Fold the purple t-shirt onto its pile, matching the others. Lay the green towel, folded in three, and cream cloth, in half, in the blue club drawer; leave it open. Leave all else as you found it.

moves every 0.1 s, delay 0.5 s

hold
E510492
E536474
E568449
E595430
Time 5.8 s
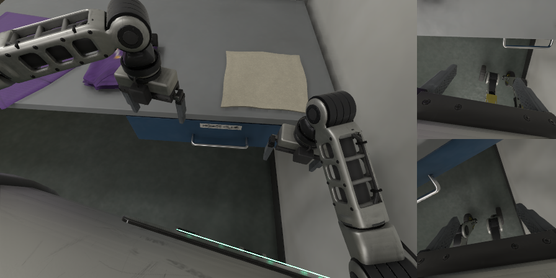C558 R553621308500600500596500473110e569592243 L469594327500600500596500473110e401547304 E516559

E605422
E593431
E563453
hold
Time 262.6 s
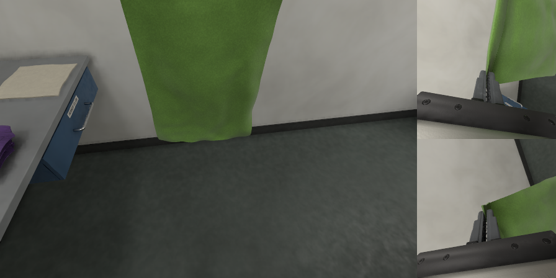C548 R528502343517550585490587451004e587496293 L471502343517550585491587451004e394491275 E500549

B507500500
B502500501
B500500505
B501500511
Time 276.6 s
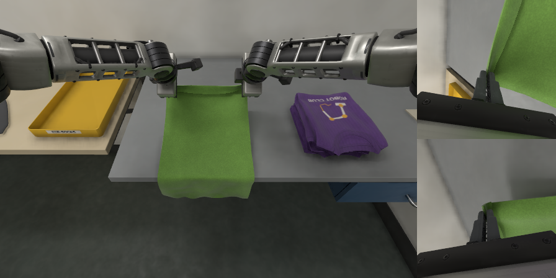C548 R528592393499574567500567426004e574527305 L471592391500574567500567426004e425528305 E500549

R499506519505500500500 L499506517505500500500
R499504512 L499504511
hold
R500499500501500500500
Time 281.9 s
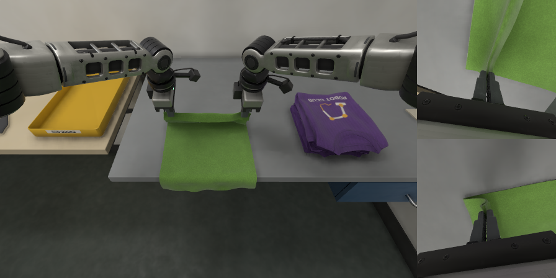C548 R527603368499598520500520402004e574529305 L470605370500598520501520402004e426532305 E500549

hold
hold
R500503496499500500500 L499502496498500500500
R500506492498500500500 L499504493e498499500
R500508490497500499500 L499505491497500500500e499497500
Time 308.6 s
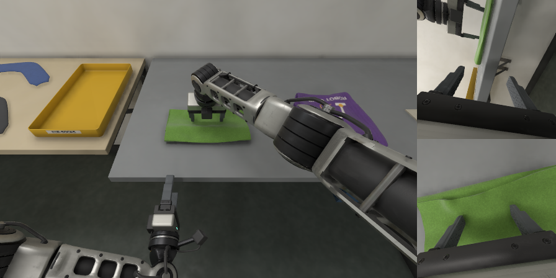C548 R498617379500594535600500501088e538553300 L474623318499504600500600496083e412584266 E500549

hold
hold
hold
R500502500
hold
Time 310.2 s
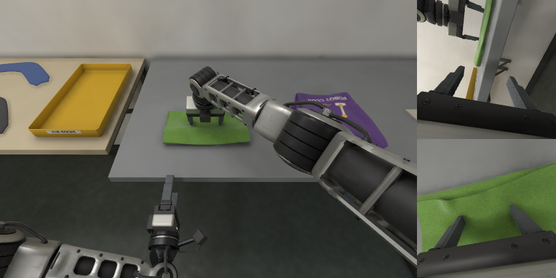C548 R496619375499594533600500501088e538554300 L474623318499504600500600496083e412585266 E500549

R488508474495500500500
R487509474495500500500
R487509474495500500500
R487509473494500500500
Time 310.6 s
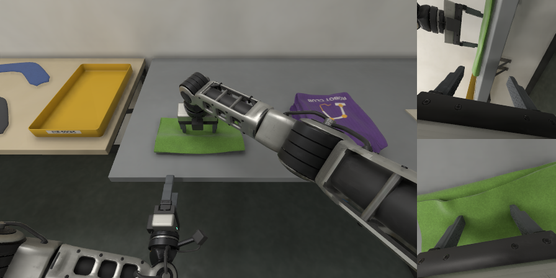C548 R490619365500596528600500501088e541559298 L474623318499504600500600496083e412585266 E500549

R487508473494500500500
R487508473495500500500
R487508473495500500500
R488508474495500500500
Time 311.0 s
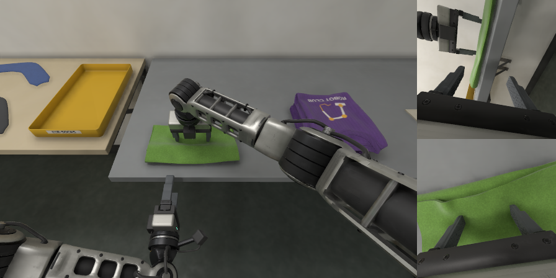C548 R485620355500597524600500501088e541562297 L474623318499504600500600496083e412585266 E500549

R488507474495500500500
R487507473495500499500
R489507479496500500500
R495507488497500500500
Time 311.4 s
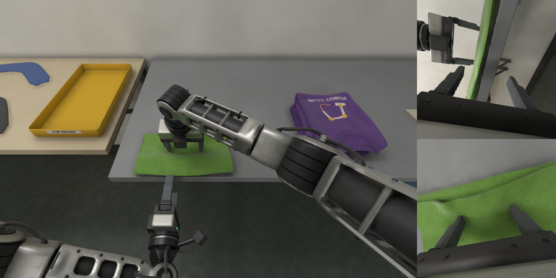C548 R480620346500598519600500500088e540564295 L474623318499504600500600496083e412585266 E500549

hold
hold
hold
hold
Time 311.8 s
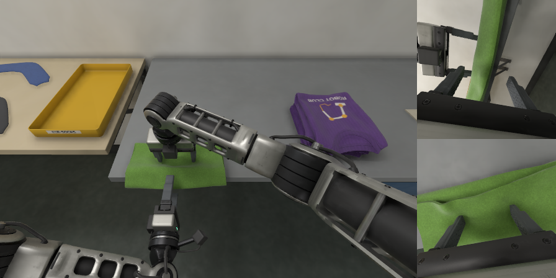C548 R475620337500599514600500500088e538566293 L474623318499504600500600496083e412585266 E500549

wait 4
R500506494
R500506489498499500500
R501505488
R502505489498500499500
R501505492
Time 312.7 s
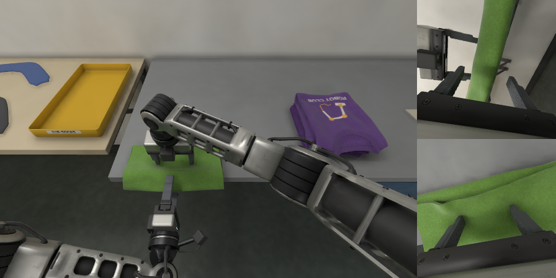C548 R474620335500599513600500500088e537567293 L474623318499504600500600496083e412585266 E500549

hold
hold
hold
hold
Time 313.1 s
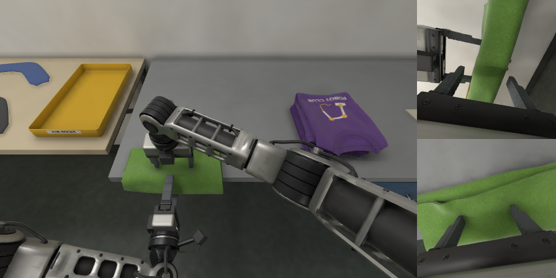C548 R474619332500599512600500501088e539569292 L474623318499504600500600496083e412585266 E500549

hold
L500497508500500500483
L500493514501500500460
L500493511501500500460
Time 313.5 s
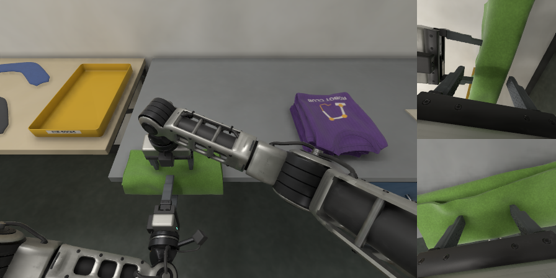C548 R474619331500599512600500501088e539569292 L474623318499504600500600496083e412584266 E500549

L501495504500500500486
hold
hold
hold
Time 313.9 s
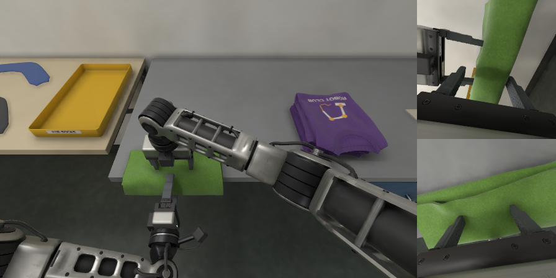C548 R474619331500599512600500501088e539569292 L474622320499504600500600496062e412584267 E500549

L499500500500500500490
L499500500500500500490
L500500501500500500490
L500500501500500500490
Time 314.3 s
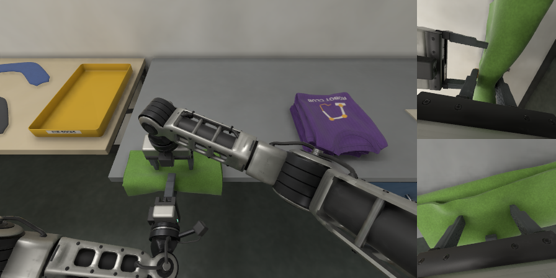C548 R474620331500599512600500501088e539569292 L475620322499504600500600496033e412583268 E500549

L500499500500500500490
L500499500500500500491
L500500501500500500492
L500500501500500500492
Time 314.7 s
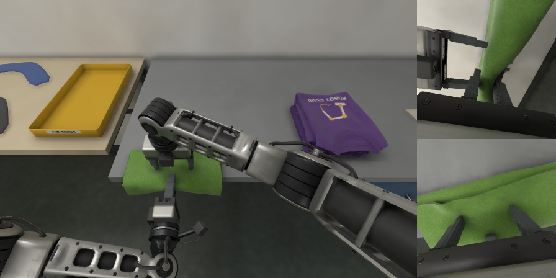C548 R474619331500599512600500501088e539569292 L474620322499504600500600496024e412583268 E500549

L500500501501500499492
hold
L500500501500500500500
hold
hold
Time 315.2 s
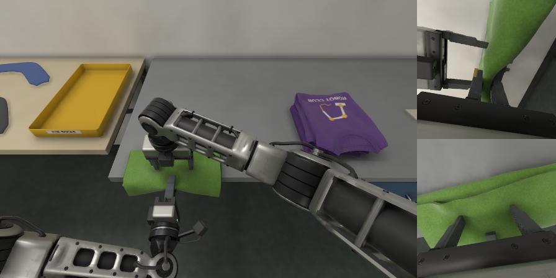C548 R474619331500599511600500501088e539569292 L475620322499504600500600496015e412583268 E500549

hold
L500500498500500500518
L500501495500500500540
L500505493500500500540
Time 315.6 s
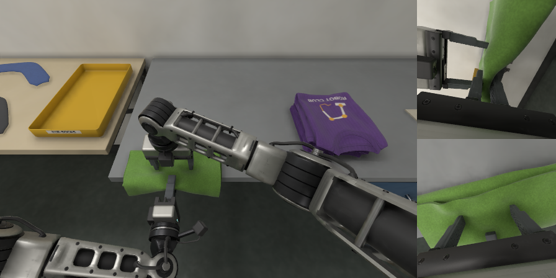C548 R474619331500599511600500501088e539569292 L475620322499504600500600496015e412583268 E500549

L500508493500500500540
L500509496500500500533
L500508498
L500505500
hold
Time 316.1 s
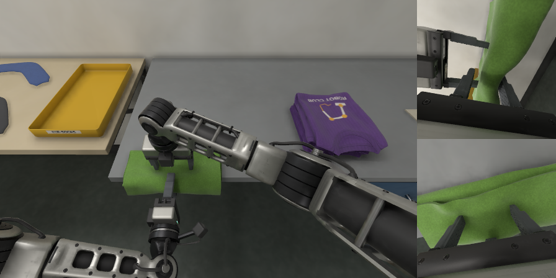C548 R474619331500599511600500501088e539569292 L475621321499504600500600496055e412583267 E500549

hold
L500500500
hold
hold
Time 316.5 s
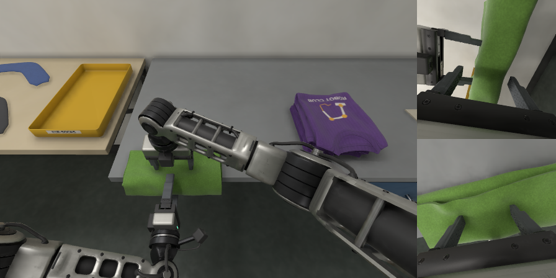C548 R474619331500599511600500501088e539569292 L474624319499504600500600496088e413585266 E500549

hold
L500500506501500500500
L500500511501500500497
L500500513
L499500513501500500500
L500500513e502497508
L500500512
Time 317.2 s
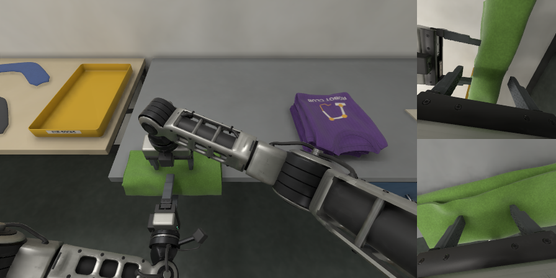C548 R474619331500599511600500501088e539569292 L474624320499504600500600496088e413585266 E500549

R501505499 L500497506
L500494500
L500493497
L499494496
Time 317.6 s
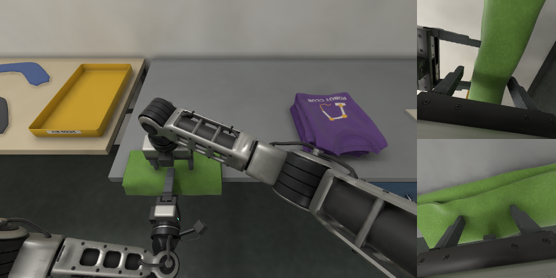C548 R474619331500599511600500501088e539569292 L474624326499502600500600498085e414584268 E500549

L500495495
L500496493
L500495493
L500495493
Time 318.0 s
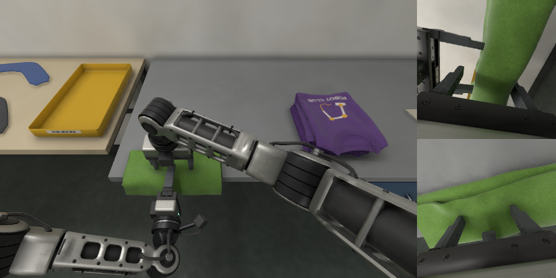C548 R474619331500599511600500501088e539569292 L475622327499502600500600498085e414583269 E500549

L500495493
L500495493
L500494494
L500495494501500500470
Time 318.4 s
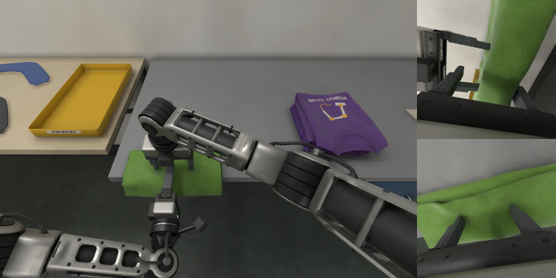C548 R474619331500599511600500501088e539569292 L474620324499502600500600498085e412583269 E500549

L500497493
L500499493500500500464
L500500496
L500502500
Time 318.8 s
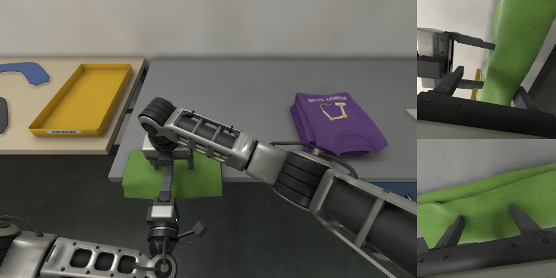C548 R474619331500599511600500501088e539569292 L475617321499502600500600498085e411583268 E500549

L500502504
L500501508
L500500511
L500500510
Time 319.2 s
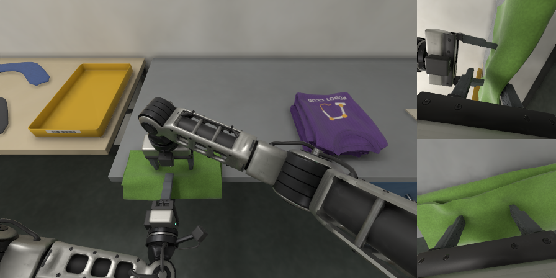C548 R474619331500599511600500501088e539569292 L475616318499502600500600498049e410583267 E500549

L500500506
L500500502
hold
hold
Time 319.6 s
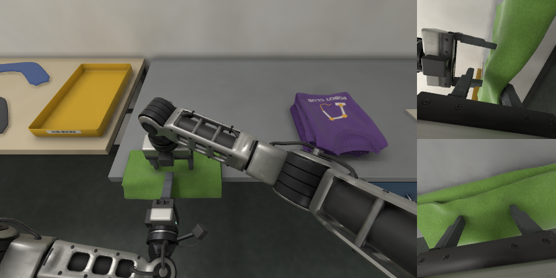C548 R474619331500599511600500501088e539569292 L474616320499502600500600498049e410583267 E500549

L500503499500500500479
L500506497500500500460e502500501
L500508497499500500460
L499508498
L500506499500500500500
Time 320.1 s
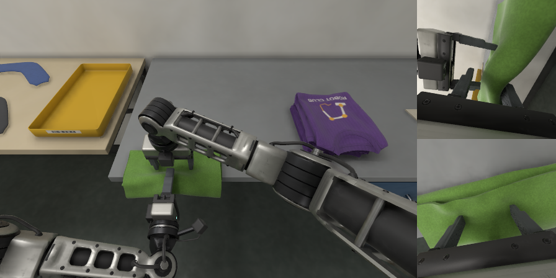C548 R474619331500599511600500501088e539569292 L475616322499502600500600498049e411582268 E500549

L500503500
hold
hold
hold
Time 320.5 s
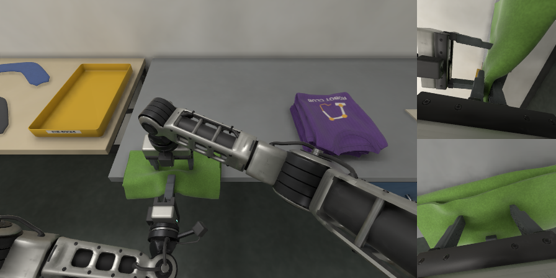C548 R474619331500599511600500501088e539569292 L475618321499502600500600498010e411583268 E500549

R502503499499499500495
R505491500500497499500
R508477502501495499492
R508467503502494499500
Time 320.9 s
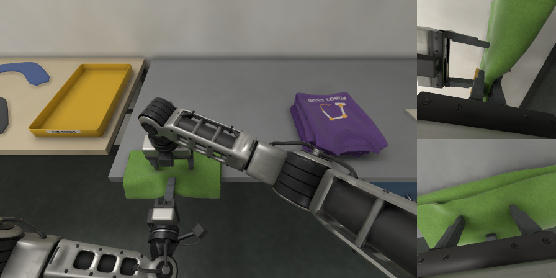C548 R474619331500599511600500501088e539569292 L474620321499502600500600498010e412583267 E500549

R510466504503493499497 L500500501
R520475506504489498500 L500499501499500500500
R531484509505486497496e532493508 L500498502498500500500
R537489510506485496500e537494506 L501497502498500500500
R537489510507485496497e538494504 L500497501498500500500
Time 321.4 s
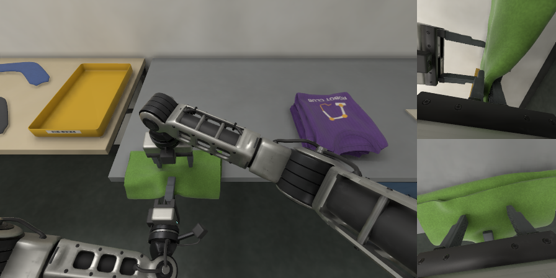C548 R476615331500599512600499505076e541568293 L474620321499502600500600498010e412583267 E500549

R536489509506485497500 L500498501498500500500
R534489509506485497500 L500497502497500500500
R528493507507487495500 L499493505494500500500
R521498503507488494495 L498489507491500500500
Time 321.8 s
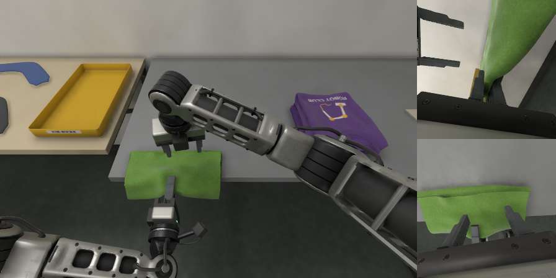C548 R487603334500598519597495523069e554564297 L474619322499504600500600496010e411583268 E500549

R518500502507488494500 L497488507490500500500
R518499502508488494500 L498488507489500500500
R518499501508488494500 L498488507489500500500
R517499501508488495496 L498488507489500499500
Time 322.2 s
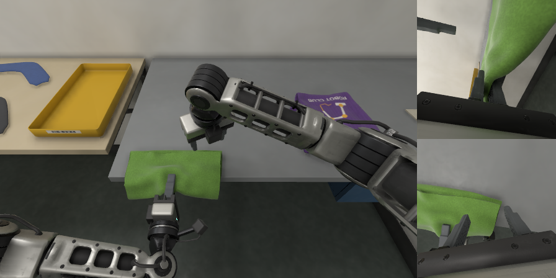C548 R500599338500596528590488541066e567562297 L475618322499507600500600493010e410582268 E500549

R517499501508488495500 L497487507489500500500
R517499501507488494500 L498487507489500500500e494486510
R517499501507489494500 L498488507489500500500
R517499501508489494496 L497487507489500500500
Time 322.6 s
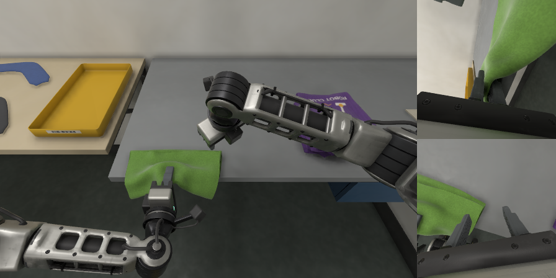C548 R510598339502591541578473556061e578560295 L473612325499523597500597477010e405576271 E500549

R514500501508489493500 L496486506487500500500
R510501501508489492497 L495485505486499500500
R508501501508490492500 L494485504485499500500
R509502500508490491500 L494485504485500500500
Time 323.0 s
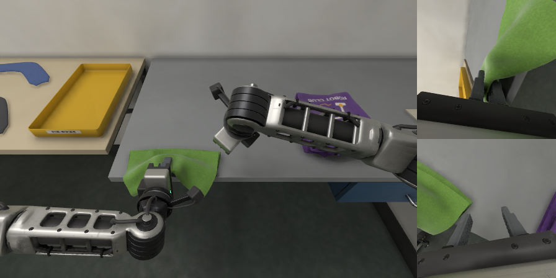C548 R517597339501587550566462565057e585558293 L473608328500537593500593463009e402572273 E500549

R509502500508490491500 L494485504484500500500
R508501500508490492496 L495484504484500500500
R508501500508490492500 L495484504485500500500
R508502500508491491500 L494485504485500500500
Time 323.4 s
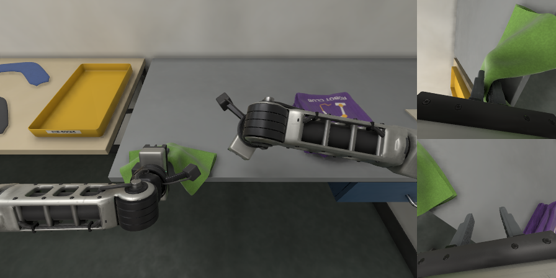C548 R523597340500579561548446569050e594556289 L471601331499555583500583445009e399565278 E500549

R506502500507493492500 L494487502485500500500
R503503500507495494500 L495488499486500500500
R502503499507496494500e501499500 L496489498486500500500
R502503499507496494500 L497489499486500500500
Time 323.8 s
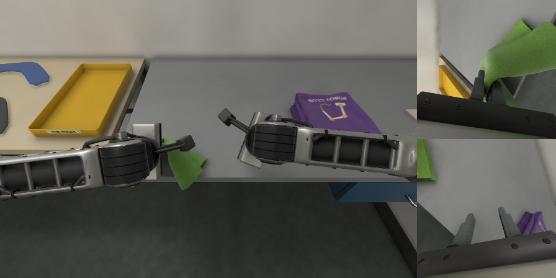C548 R527598340500571571530433567046e598555287 L468594333499573569500569427009e398557282 E500549

R501502500506495494500 L496489499486500500500e504487509
R501504500506495494497 L496488498486500500500e503488508
R501503500507496494500 L496488498487500500500e505489508
R501503500506496495500 L496489498488500500500
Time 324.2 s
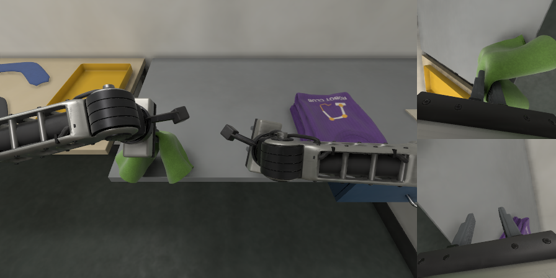C548 R529599340500562578515423562046e600555286 L466588333500585552500552415009e398552285 E500549

R501501500504498497500 L497493499492500500500
hold
R500500500500500500500
hold
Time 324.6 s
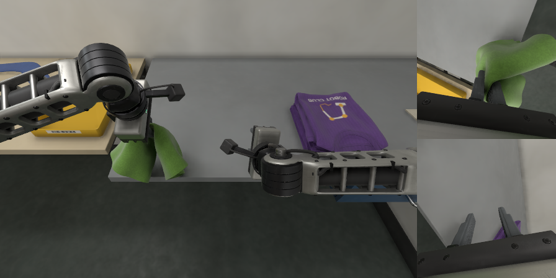C548 R529600340500555583505417555044e600555285 L464584333500593536500536407009e399548287 E500549

hold
L501500499499500500500
hold
L500500500
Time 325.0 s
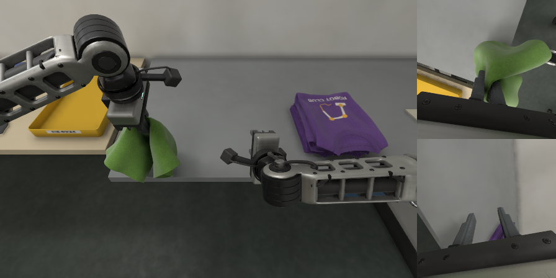C548 R530601340500550587499413550043e600556285 L463581332500597525500525403009e400546289 E500549

hold
hold
hold
hold
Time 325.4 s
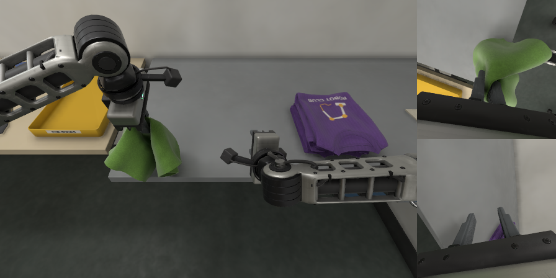C548 R530601340499550586499414550043e600556285 L463581332500597525500525403009e400546289 E500549

hold
hold
hold
hold
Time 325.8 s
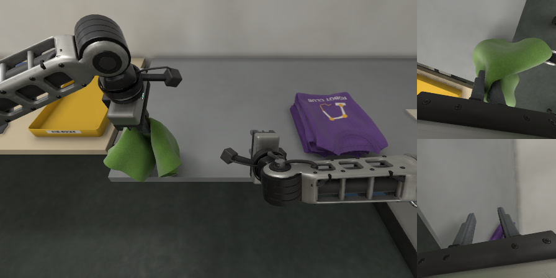C548 R530601340499550586499414550043e600556285 L463581332500597525500525403009e400546289 E500549

hold
hold
hold
hold
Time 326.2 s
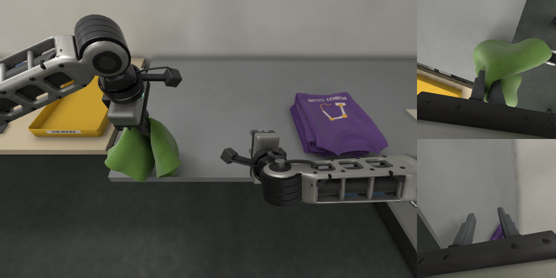C548 R530601340499550586499414550043e600556285 L463581332500597525500525403009e400546289 E500549

hold
hold
hold
hold
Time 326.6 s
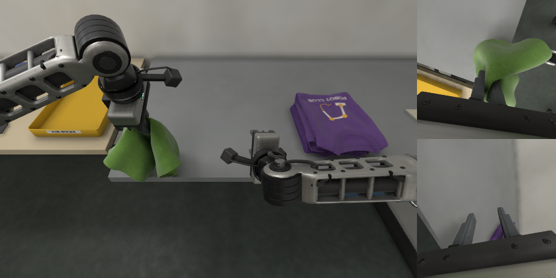C548 R530601340499550586499414550043e600556285 L463581332500597525500525403009e400546289 E500549

hold
hold
hold
hold
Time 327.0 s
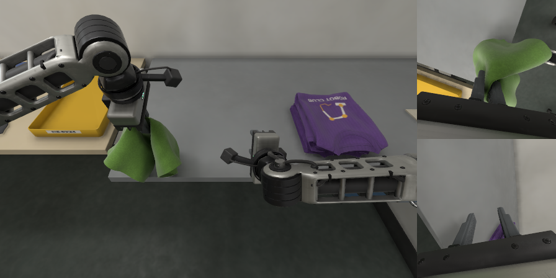C548 R530601340499550586499414550043e600556285 L463581332500597525500525403009e400546289 E500549

hold
B499500496
B496500487
B492500477
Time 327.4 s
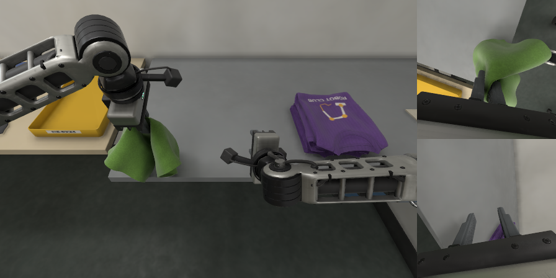C548 R530601340499550586499414550043e600556285 L463581332500597525500525403009e400546289 E500549

B489500467
L501499500 B486501457
R501500500 B483501448
B480501440
R501500499 B478501434
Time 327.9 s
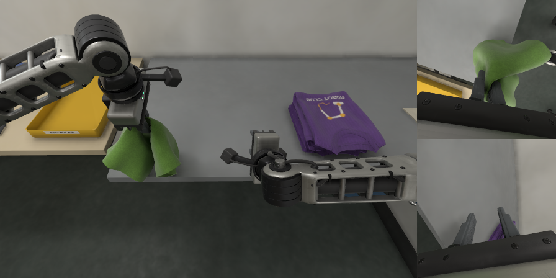C549 R530601340499550586499414550043e600556284 L463581332500597524500524403009e400546289 E500549

L501500499500501500500 B476502429
B475502425
B474502422
B474502420
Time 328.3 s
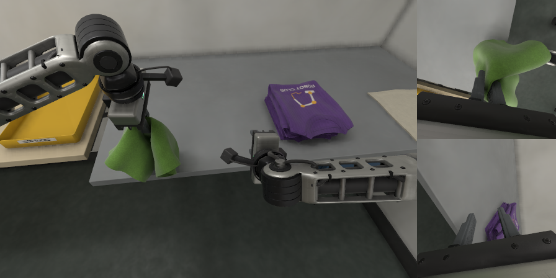C549 R530601340499550586499414550043e602556281 L464581332500597524501524403009e402546291 E500549

B474502420
B475502422
B476501425
B477501430
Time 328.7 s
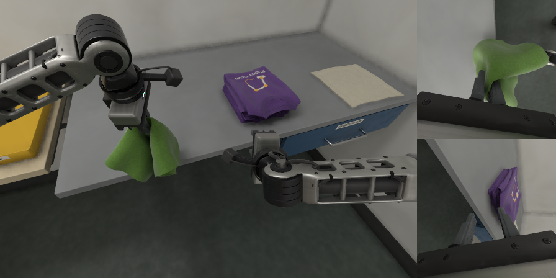C548 R530601340499550586499414550043e600556284 L464581332500597524500524403009e400546290 E500549

B478501435
B481501442
B484501450
L499500501 B487501459
